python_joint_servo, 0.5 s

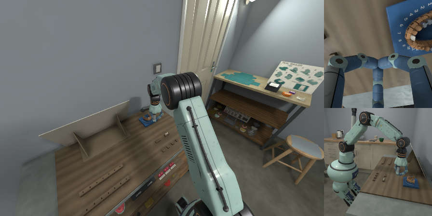R joints 20 33 81 4 58 26, 521 -189 82, -1 0 -100, 68 -73 -1, 0, tips 0 -8 133, 7 4 133, -8 4 133. Torso joints 239. Base. Camera 40 155 650, 60 -51 -61, -64 -77 0
arm.servo_j([0.342, 0.572, 1.409, 0.065, 1.019, 0.451])
arm.gripper.move(0.000)
arm.move_thumb(0.000, -0.008, 0.133)
arm.move_index(0.007, 0.004, 0.133)
arm.move_middle(-0.008, 0.004, 0.133)
torso.move(0.239)
base.move(0.000, 0.000, 0.000)

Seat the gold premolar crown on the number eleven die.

arm.servo_j([0.313, 0.772, 1.023, 0.056, 1.193, 0.131])
arm.move_thumb(0.000, -0.006, 0.131)
arm.move_index(0.005, 0.002, 0.132)
arm.move_middle(-0.006, 0.003, 0.131)
